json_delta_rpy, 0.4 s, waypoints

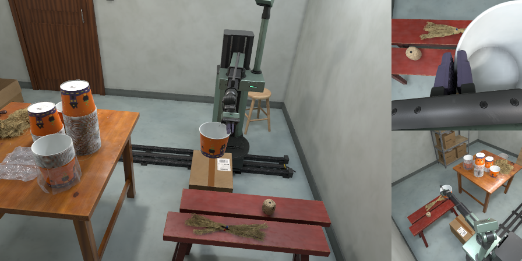R 874 -71 932, 77 5 -63, 15 -98 11, 7. Base. Camera 2227 -211 1797, -84 -3 -54, -7 100 5

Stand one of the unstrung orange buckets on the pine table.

{"arm": {"position": {"x": -28.9, "y": -144.4, "z": 0.3}, "rotation": {"roll": 0.0, "pitch": 0.3, "yaw": -10.6}, "grip": 0.00}, "base": {"forward": 0.0, "left": 0.1, "turn_left": 0.0}}
